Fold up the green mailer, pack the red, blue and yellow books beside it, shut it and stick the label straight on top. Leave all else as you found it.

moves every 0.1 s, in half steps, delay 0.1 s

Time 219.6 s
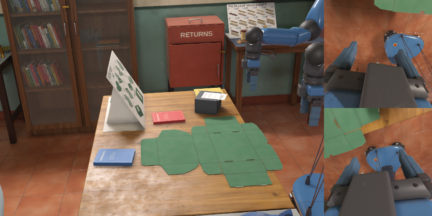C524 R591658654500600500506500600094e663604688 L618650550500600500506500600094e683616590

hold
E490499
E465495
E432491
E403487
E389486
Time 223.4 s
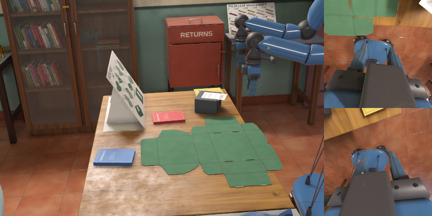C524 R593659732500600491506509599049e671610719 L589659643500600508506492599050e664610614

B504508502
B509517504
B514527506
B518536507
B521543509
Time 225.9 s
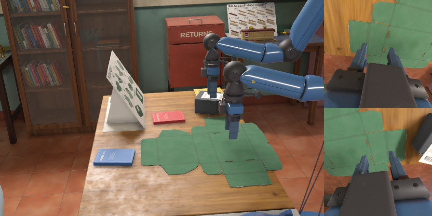C524 R544659634501600491494509599049e623610630 L550659545499600509494491599050e628610525

R450548495 L448548495
R438556496 L436558496
R440552496 L440554496
R464532498 L464532496
L488508497
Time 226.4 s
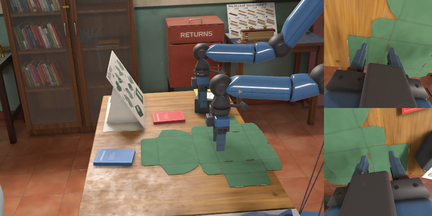C524 R532671633501600491494509599049e611604630 L538671544500600509494491599050e616603526

hold
R504496498
hold
hold
hold
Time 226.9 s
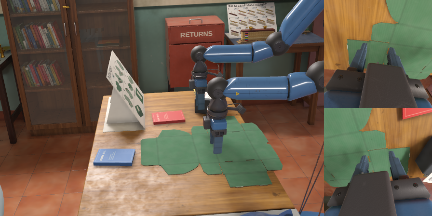C524 R531672633501600491494509599049e609603630 L536672544499600509494491599050e615602526

R498502500 L498502500
R500502502 L498500502
hold
R502498500
hold
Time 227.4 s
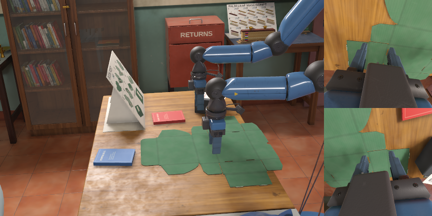C524 R530672633501600491494509599049e609603630 L536672544499600509494491599050e614601526

hold
R500504500 L500506500
R500518500e498516500 L500518500e500518500
R500532500e498534500 L500532500e500536500
R500540500e500544500 L502540498e500544500
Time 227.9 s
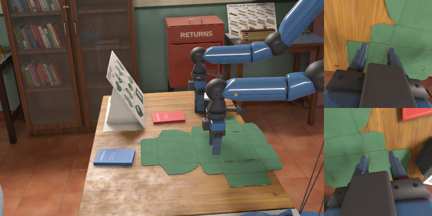C524 R531675633501600491494509599049e609606630 L536675544499600509494491599050e614605526

R500538500e500542500 L500538500e500542500
R500528500e500532500 L500528500e500532500
hold
hold
hold
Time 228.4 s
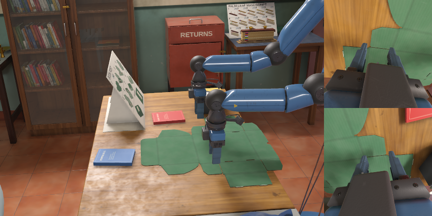C524 R530682633501600491494509599049e609613630 L536682544500600509494491599050e614611526

hold
hold
R502536500 L500536500
R504570502 L502568500
R502566502 L504566500
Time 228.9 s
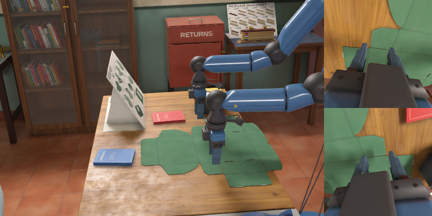C524 R531688633501600491494509599049e607612631 L536688544500600509494491599050e612610527

R498544500 L500544502
R500528498 L500528502
R502518498 L502518502
R502508498 L502508500
hold
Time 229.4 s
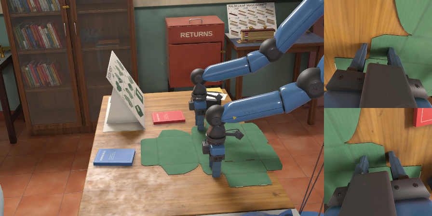C524 R531697633500600491494509599050e604609631 L536697544499600508494492599050e609607527

R502506500500502498500
hold
hold
R502506498 L502506502
R500506496 L500506504
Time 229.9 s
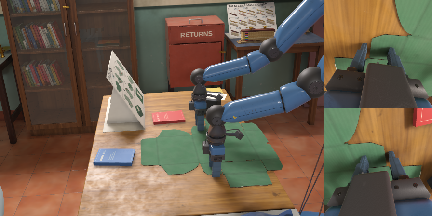C524 R531697633501600492494508600050e604609631 L536697544499600508494492599050e609607527

R500506492 L500506508
R501504488 L499506512
R501504486 L499506516
R501504486 L499506518
L499504514
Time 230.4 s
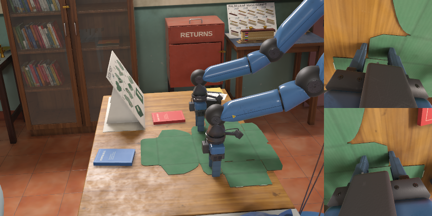C524 R531697630501600492495508600050e604609629 L536697546499600507494493600051e608606529

R502502496 L501502510
R502498496 L501498510
R502492496 L501494510
R500486494 L499486510
R502482492 L501480510
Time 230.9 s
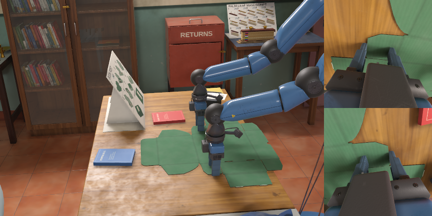C524 R531696631501600492495508600051e606610629 L535696547500600507494493600051e609607529

R503478488 L501478512
R503476486 L501478514
R501474480496500500500 L499474520
R501474476492500500500 L498470526508500500500
R502472468488498499500 L498468532514502501500
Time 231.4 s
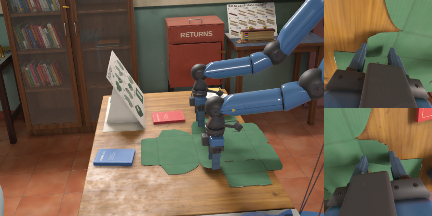C524 R531688629501600492495508600051e608612629 L536689549499600508494492599052e611609529

R502474462482498499500 L500472538518502501500
R503480458474500498500 L497480542524500501500
R503490456468500498500 L497488546530500500500
R503496448464500496500 L499494554536500500500
R504502440460498496500 L498500562542502501500
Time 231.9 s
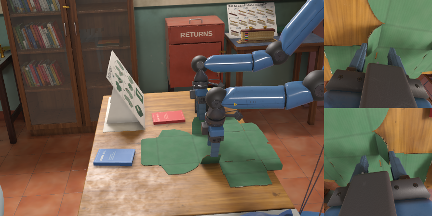C524 R531679621501597476495524597051e609612629 L535680556498597524494476597051e613610528

R504514436458500495500 L498514566542502501500
R502528434460500496500 L496528566538500500500
R502544438466500496500 L496546562532500500500
R499546444472500498500 L495550558528500500500
R499532458482500501500 L493530546518500501500
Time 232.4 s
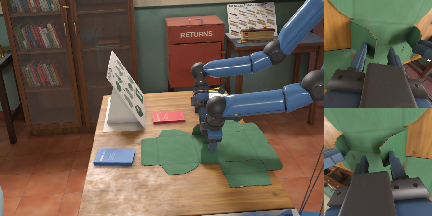C524 R532684604504584446496555584049e607611630 L533684573497584555495445584050e610609528

R506532468 L504532530
R507526480 L505528518
R505522488 L503522510
R500516496 L500514504
hold
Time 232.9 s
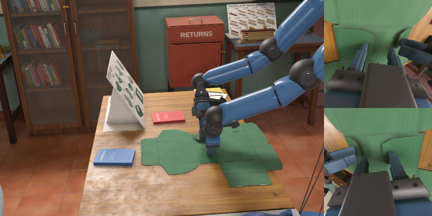C524 R533690599503582443495557582049e603608628 L534690578497582557495443582050e603601531

hold
R498500502 L500502500
R498488506504500500500 L500488496496500500500
R497470514510500501500 L499472486492500500500
R498458530516500501500 L502458470486500501500
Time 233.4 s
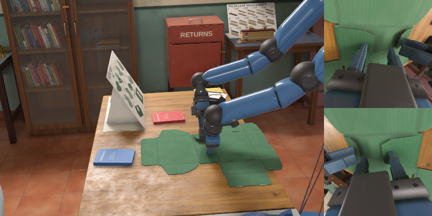C524 R532687600503584446495554584049e606610628 L534688577497584555495445584050e607605530

R499458544520500501500 L505456454480500501500
R501472554526500502500 L507472446474500498500
R499490554530500502500 L503490444470500498500
R498510542532500502500 L501508456466500498500
R496522526532500500500 L500522472466500496500
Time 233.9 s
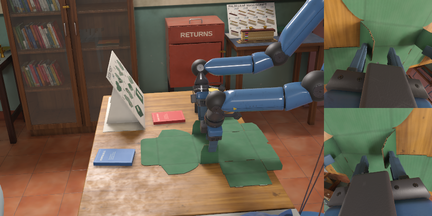C524 R532681612502594465495535594049e609613628 L535681565497594535495465593050e613610528

R497526518532500500500 L501526482468500496500
R497526518532500502500 L501526482468500498500
R501526518532500502500 L501526480466500500500
R501522516530500502500 L503522484470500500500
R501514510518500501500 L503512490482500499500
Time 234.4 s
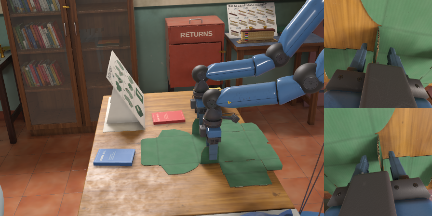C524 R531689618501600495495505600049e609613624 L535689559500600505494495600050e609606534

hold
hold
hold
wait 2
R502498498
R504498498 L504498500
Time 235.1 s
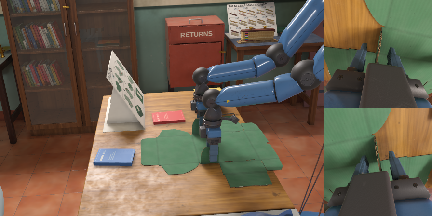C524 R532690619501600500495500600049e609613623 L535690559500600500494500600050e607604536

hold
hold
L500498500
hold
R500500500500500500460 L500500500500500500460
R500500500500500500460 L500500500500500500460
